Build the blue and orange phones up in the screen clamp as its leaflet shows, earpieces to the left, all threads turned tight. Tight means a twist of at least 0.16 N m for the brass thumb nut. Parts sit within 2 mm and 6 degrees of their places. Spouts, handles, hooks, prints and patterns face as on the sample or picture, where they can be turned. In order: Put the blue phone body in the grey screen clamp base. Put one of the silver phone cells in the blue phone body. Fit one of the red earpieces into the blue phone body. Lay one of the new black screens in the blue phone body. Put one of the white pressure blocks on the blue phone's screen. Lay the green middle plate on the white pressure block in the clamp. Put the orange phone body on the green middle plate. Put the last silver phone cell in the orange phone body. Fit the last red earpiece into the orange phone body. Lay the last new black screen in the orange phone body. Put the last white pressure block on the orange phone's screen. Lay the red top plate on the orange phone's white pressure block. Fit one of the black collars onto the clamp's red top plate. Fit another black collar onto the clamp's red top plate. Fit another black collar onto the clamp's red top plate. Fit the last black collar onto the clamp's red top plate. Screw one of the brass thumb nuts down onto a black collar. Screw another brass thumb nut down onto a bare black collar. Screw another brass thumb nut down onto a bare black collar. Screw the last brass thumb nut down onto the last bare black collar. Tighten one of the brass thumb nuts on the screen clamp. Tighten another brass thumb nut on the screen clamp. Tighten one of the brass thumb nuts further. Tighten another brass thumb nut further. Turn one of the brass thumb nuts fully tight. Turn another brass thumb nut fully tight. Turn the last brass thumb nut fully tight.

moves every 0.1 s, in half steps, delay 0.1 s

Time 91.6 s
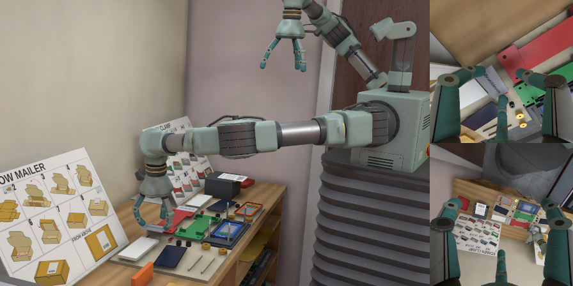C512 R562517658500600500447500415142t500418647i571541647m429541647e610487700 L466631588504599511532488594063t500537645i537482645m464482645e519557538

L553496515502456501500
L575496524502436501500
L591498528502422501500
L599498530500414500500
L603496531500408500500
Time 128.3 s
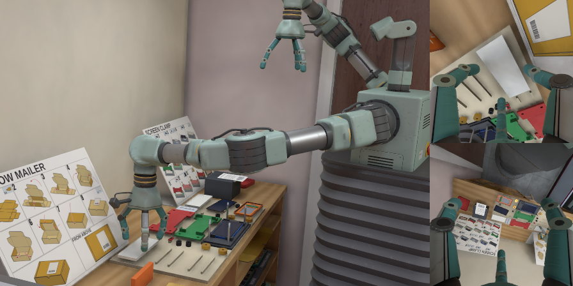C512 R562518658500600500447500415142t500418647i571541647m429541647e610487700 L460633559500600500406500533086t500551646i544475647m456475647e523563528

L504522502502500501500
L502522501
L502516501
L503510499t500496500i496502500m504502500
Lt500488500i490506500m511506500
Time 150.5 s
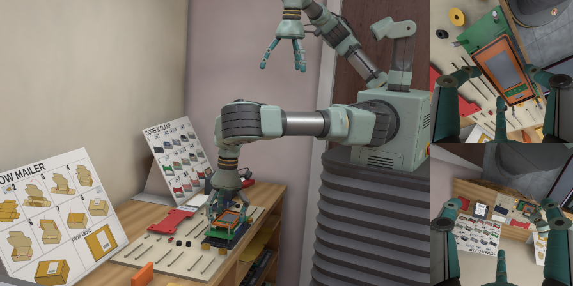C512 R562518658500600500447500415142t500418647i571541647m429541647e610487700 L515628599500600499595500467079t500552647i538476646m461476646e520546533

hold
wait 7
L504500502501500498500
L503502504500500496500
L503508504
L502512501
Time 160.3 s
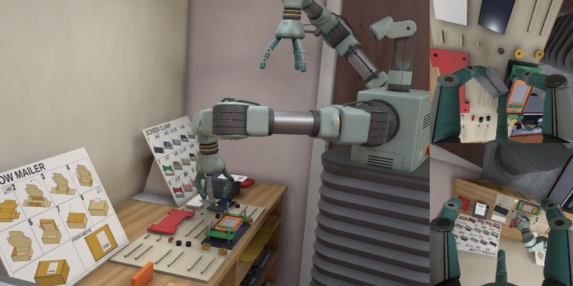C512 R562518658500600500447500415142t500418647i571541647m429541647e610487700 L508622620516599504594484531062t500536644i537482645m463482645e515548553

L571492412496584500500
L564500420498574499500
L555508434498562499500
L535522457498542499500
L520530479498522499500
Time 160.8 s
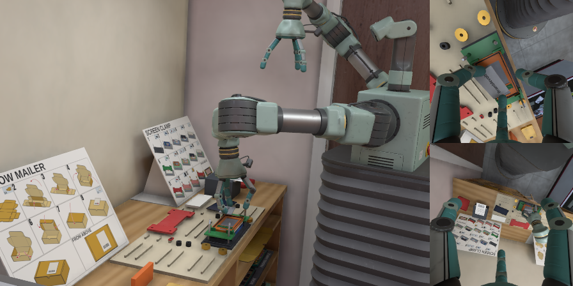C512 R562517658500600500447500415142t500418647i571541647m429541647e610487700 L523622602514599493595484474062t500536644i537482645m463482645e518544539

L507528495
L504518500
hold
hold
hold
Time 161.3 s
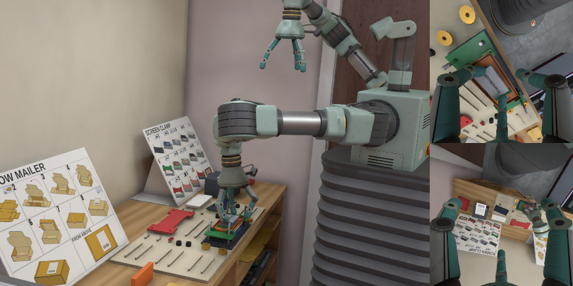C512 R561518658500600500447500415142t500418647i571541647m429541647e610487700 L524627600514599491593484468062t500536644i537482645m463482645e518546539

hold
hold
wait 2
L502500501503502499500
L500502500505504498500
L500506500
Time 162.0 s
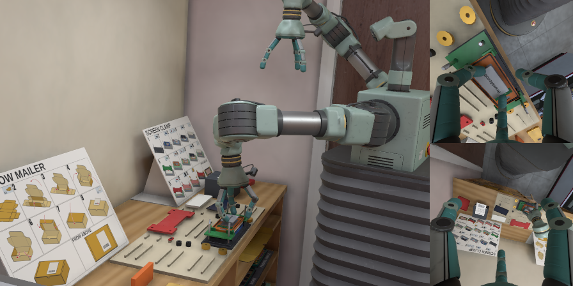C512 R562518658500600500447500415142t500418647i571541647m429541647e610487700 L524627600515599492593483468062t500536644i537482645m463482645e518547538

L503506499
L504506500
L504506500
L502504501
L502502501
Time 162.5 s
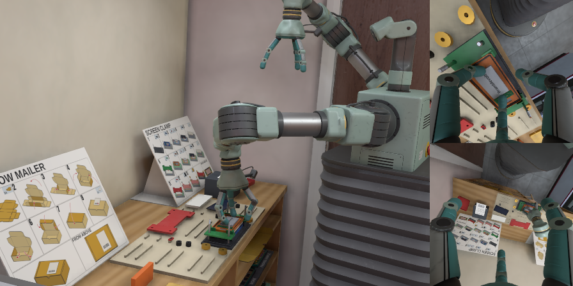C512 R562518658500600500447500415142t500418647i571541647m429541647e610487700 L524629600515599494593483466062t500536644i537482645m463482645e518548538

hold
hold
L507494499t500502501i495500500m505500500
L511492496t500507502i500497501m500497501
L511490496t500511503i505494502m495494502
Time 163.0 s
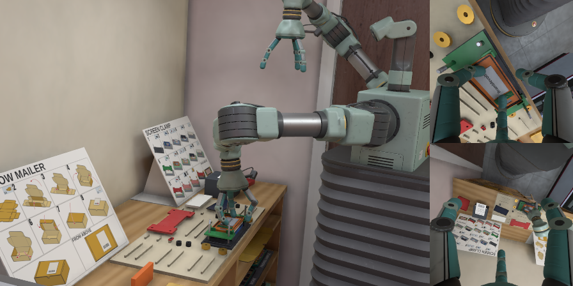C512 R562518658500600500447500415142t500418647i571541647m429541647e610487700 L524630600515599494593483466063t500536644i537482645m464482645e518548538

L510490498m494495501
Lm495497501
Lt500502500i502499500m498499500
hold
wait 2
L499486497500490500500
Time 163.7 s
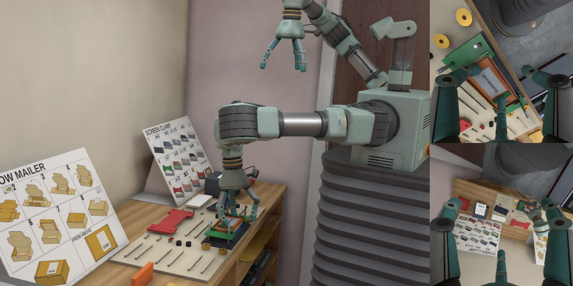C512 R562518658500600500447500415142t500418647i571541647m429541647e610487700 L525629600515599494593484466080t500548647i542476647m458476647e519548537

L489476495500476500500t500496499i496502500m504502500
L473470487501444503500t500495498i496502499m504502499
L457470479501414503500t500492494i493504494m508504494
L443476471500388504500t500490491i490506487m510506488
L436482470500376504500t500488489i490506488m510506488
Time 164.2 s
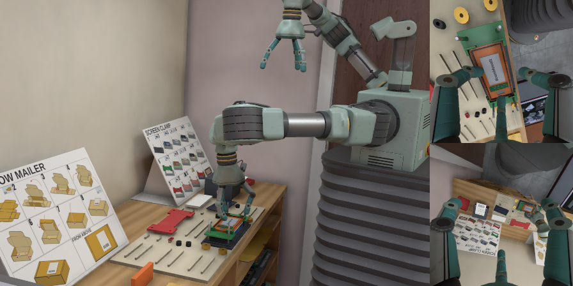C512 R562518658500600500447500415142t500418647i571541647m429541647e610487700 L519624597516599500599485504065t500540643i535480643m465480643e521547531

L435490470500372504500t500489492i490506492m509506492
L435492470500372504500i490505497m509505497
L435494470498372504500i492504499m508504499
L436496472496372503500t500498499
L436498472496372503500t500495499
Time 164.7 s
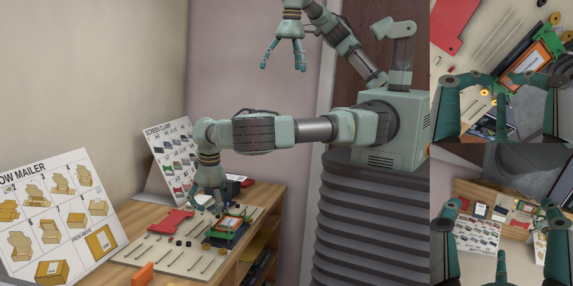C512 R562518658500600500447500415142t500418647i571541647m429541647e610487700 L503622590507599511549487586034t500528633i521488633m479488633e526550521

L436498472496372503500t500503501i496502498m503502498
L436500470495372502500t500494496i489507493m511507493e499504502
L436500472496372500500t500498499i498502499m502502499e492500512
Re494504499 L437506473498372499500t500492497i495503497m505503497
L436512475498376499500t500500502i506496504m494496504
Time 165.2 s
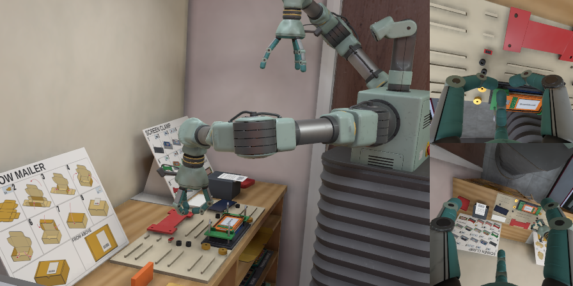C512 R562518658500600500447500415142t500418647i571541647m429541647e610487700 L487623584496600508453491588020t500523631i514492630m486492629e527551519

L448520479499394502500
L462532483499420502500t500502502i506497503
L480546490499454502500
L493548496
L502538501
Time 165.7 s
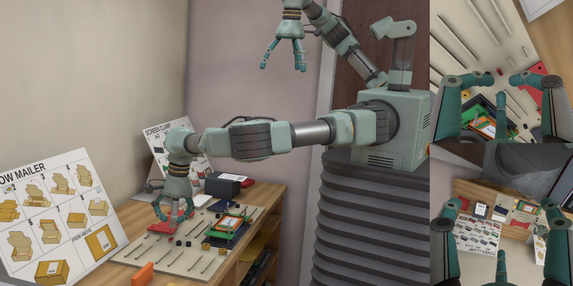C512 R561518658500600500447500415142t500418647i571541647m429541647e610487701 L477629579492600504409491541028t500523633i519489633m481489633e525555523

L504520502
hold
hold
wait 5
L496504503
L490512506500502500500
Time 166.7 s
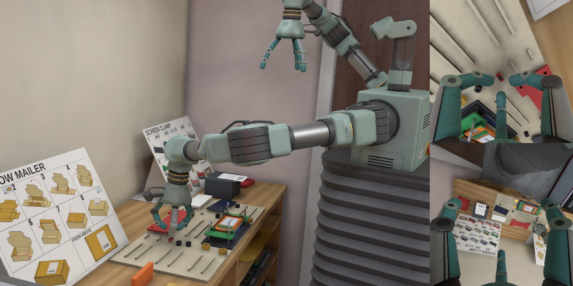C512 R562518658500600500447500415142t500418647i571541647m429541647e610487701 L477635579492600503409491539029t500523633i519489633m481489633e525557524

L490522506501504498500
L493524505
L496520503
L499510502
L503502499
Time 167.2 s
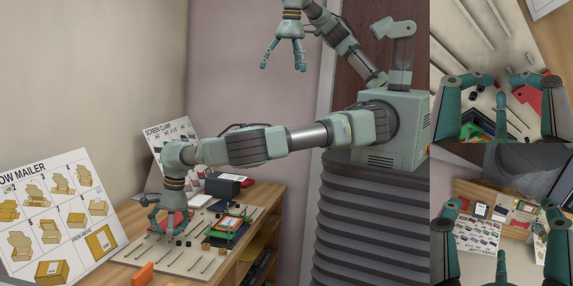C512 R561518658500600500447500415142t500418647i571541647m429541647e610487701 L475639580493600504409492541029t500523633i519489633m481489633e523560527

hold
L504498500
Lt500495500i496502500m503502500
Lt500497499i497501499m503502499
Lt500496500i497501500m503502500
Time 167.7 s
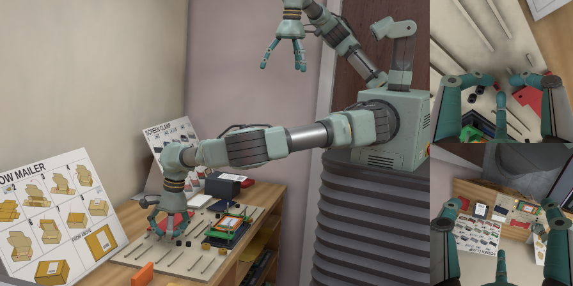C512 R562518658500600500447500415142t500418647i571541647m429541647e610487701 L475641580492600504409491541028t500523633i519489633m481489633e523560527

Lt500499499i498501499m502501499
hold
Lt500499499i498501499m502501499
Lt500499500i498501499
hold
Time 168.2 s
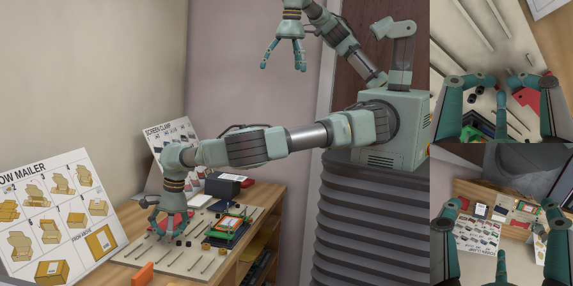C512 R562518658500600500447500415142t500418647i571541647m429541647e610487701 L475641580492600504409492541021t500518632i517491632m484491632e523560527

hold
L503494499
L504490500t500500501i499500501m501500501
L504480500
L509474500i498500500m501500500
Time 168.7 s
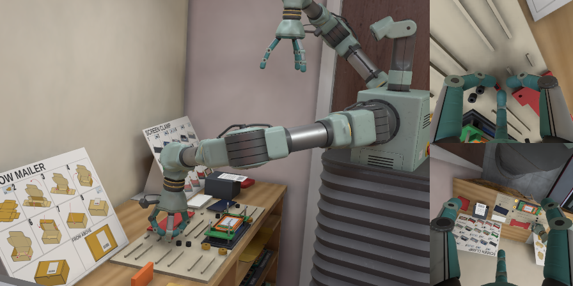C512 R562518658500600500447500415142t500418647i571541647m429541647e610487701 L475640580493600504409492541020t500517632i517491633m484491633e524560527

L513470496
L516472495
L513478496
L511486496m502500499
Li498500499
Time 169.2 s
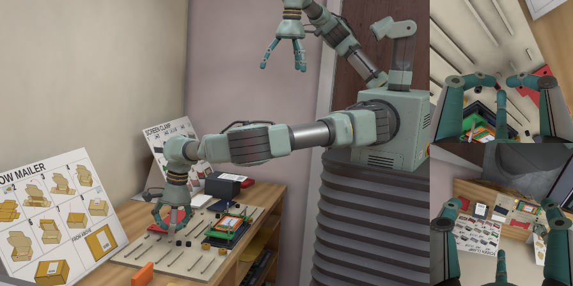C512 R562517658500600500447500415142t500418647i571541647m429541647e610487701 L477635579492600504409491541020t500518633i516491633m484491633e525557524

hold
L502496501
hold
Li497501498
Lm503500498
hold
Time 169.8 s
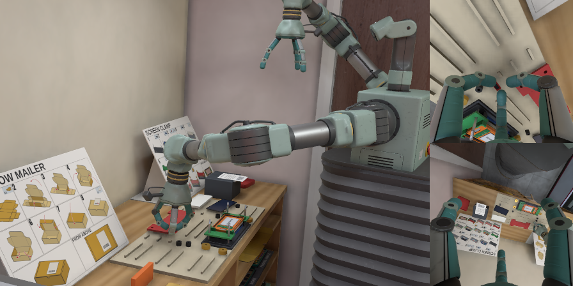C512 R562518658500600500447500415142t500418647i571541647m429541647e610487701 L477635579492600504409492541020t500518633i516491633m484491633e525557524

hold
hold
L504494502
L508482502500494500500i496500498
L517466502500482500500
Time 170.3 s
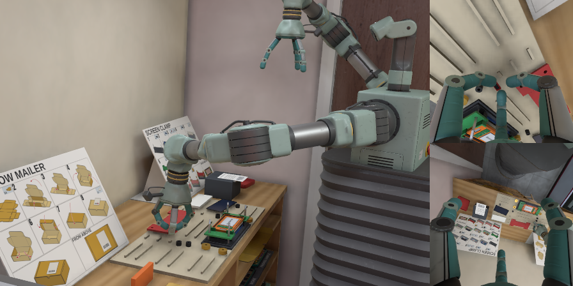C512 R562518658500600500447500415142t500418647i571541647m429541647e610487701 L477634579492600504409492541020t500518633i516491633m484491633e525557524

L538454505500454500500m504500498
L561450508500424500500
L575456511499404502500
L581462512499394502500
L583474513500392500500
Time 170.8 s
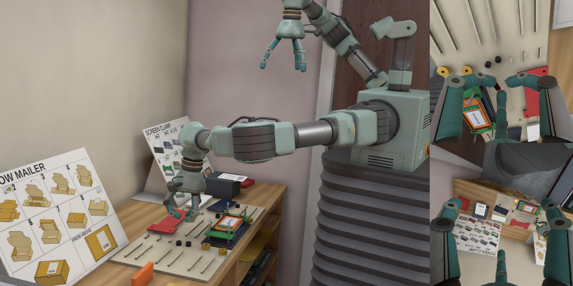C512 R562517658500600500447500415142t500418647i571541647m429541647e610487701 L488625581491600500401491493020t500518633i516491633m484491633e527554520

L583478513500390500500m505500498
L583484513501390498500
L581490512501392498500i495500498
L575502511500400500500m505501498
L565516508500414500500
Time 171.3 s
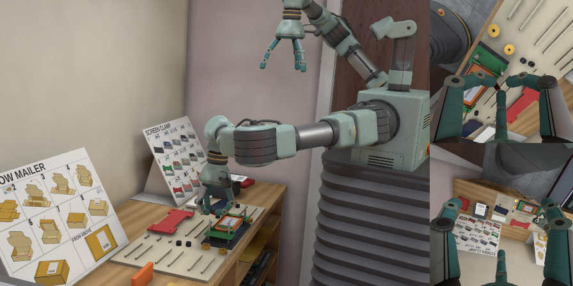C512 R562518658500600500447500415142t500418647i571541647m429541647e610487701 L505622583494600494434491426021t500518633i516491633m484490633e527556519

L544534506500442500500i495500497
L521546504
L508540502m506502497
L502524501
L502508501500500500500
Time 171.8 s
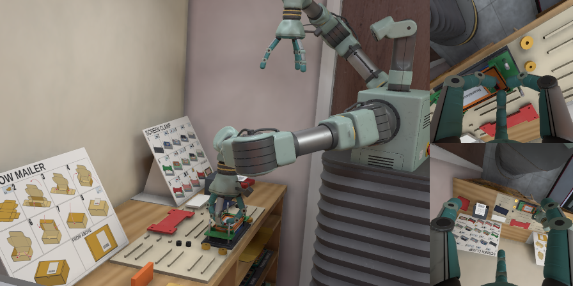C512 R562518658500600500447500415142t500418647i571541647m429541647e610487700 L513630584497600492469491405020t500518633i516491632m484491633e527562520

Li494500498
hold
hold
Li494501497m506501496
hold
